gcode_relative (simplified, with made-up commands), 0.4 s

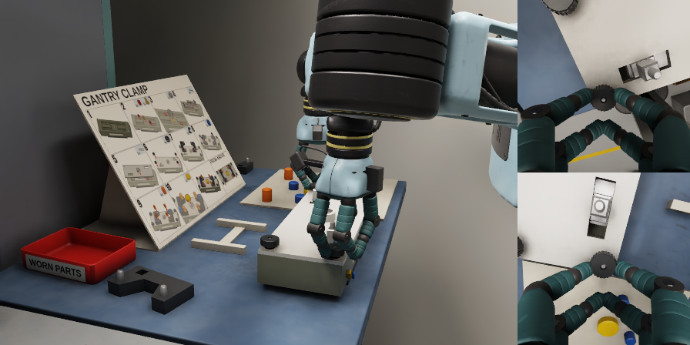R 429 -165 75, 0 0 -100, 98 22 0, 18, tips 18 -17 130, 19 17 131, -19 4 127, -19 -5 127. L 315 152 75, 0 0 -100, -36 -93 0, 18, tips 20 17 130, 19 -18 130, -19 -5 126, -19 5 126. Base. Camera 199 834 370, 32 -91 -26, -94 -33 0

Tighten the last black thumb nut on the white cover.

T1 G91 G1 X-3.0 Y-0.8 Z0.1 A-0.1 B0.0 C-9.4 S3.1
T2 G91 G1 X1.9 Y2.5 Z0.4 A0.0 B-0.2 C-9.4 S3.2
